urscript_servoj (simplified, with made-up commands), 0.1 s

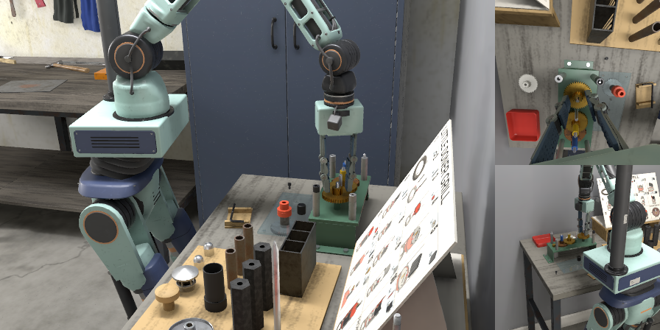R joints -1 39 -18 105 19 39 53, 503 -113 139, 0 0 -100, -99 -16 0, 37. Torso joints 417. Base. Camera 490 -1288 672, -15 91 -38, 99 14 -5
servoj([-0.0136, 0.6812, -0.3195, 1.8319, 0.3232, 0.6804, 0.9217])
rq_move(187)
set_torso([0.417])
set_base([0.000, 0.000, 0.0000])

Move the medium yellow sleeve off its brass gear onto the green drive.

servoj([-0.0429, 0.6386, -0.3382, 1.8294, 0.3052, 0.7262, 0.9509])
